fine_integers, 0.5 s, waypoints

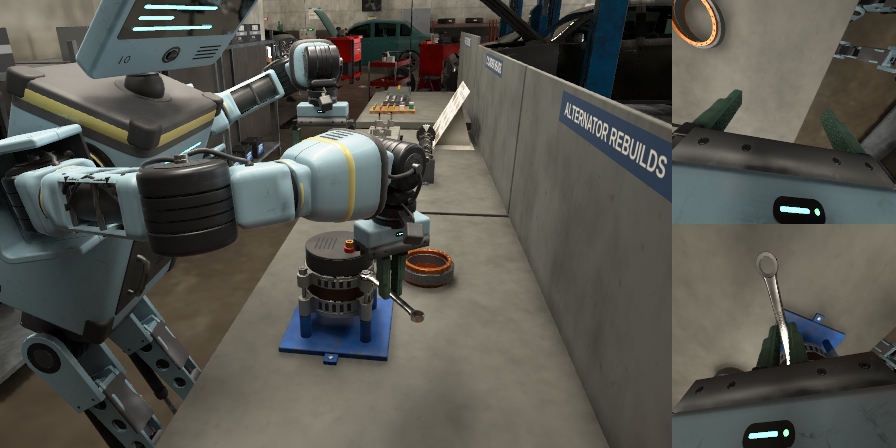R 563 -192 999, 0 0 -100, -83 -55 0, 12. L 399 217 1112, 0 0 -100, -100 0 0, 110. Base. Camera 569 -885 1397, -12 92 -38, 99 12 -2
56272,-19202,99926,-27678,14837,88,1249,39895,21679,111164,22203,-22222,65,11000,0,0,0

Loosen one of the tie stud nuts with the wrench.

58390,-17055,99998,-29975,9274,-89,27,39922,21676,111167,22199,-22219,67,11000,2,2,0
